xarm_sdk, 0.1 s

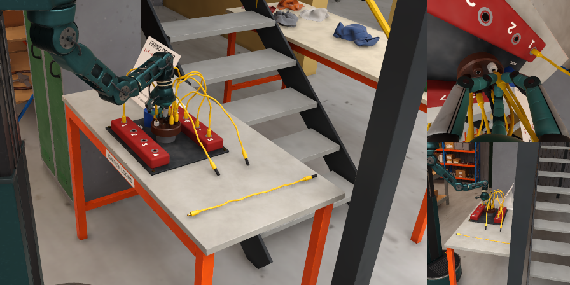R 397 406 999, -18 41 -89, -37 81 45, 10, tips 0 -12 151, 12 7 151, -12 7 151. Base. Camera 270 -1473 1952, 17 85 -50, 99 -16 6
arm.set_servo_cartesian([396.6, 405.7, 998.9, 153.3, 0.2, -155.7])
arm.set_gripper_position(58)
arm.move_thumb(0.0, -11.7, 151.0)
arm.move_index(12.4, 7.2, 151.2)
arm.move_middle(-12.2, 7.0, 150.9)
base.move(0.0, 0.0, 0.0)

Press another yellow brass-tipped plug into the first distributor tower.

arm.set_servo_cartesian([396.6, 405.8, 991.8, 153.3, 0.2, -155.7])
arm.set_gripper_position(106)
arm.move_thumb(0.0, 12.0, 135.3)
arm.move_index(-17.5, -10.8, 127.2)
arm.move_middle(17.8, -9.9, 127.0)
base.move(-0.2, 0.0, 0.0)
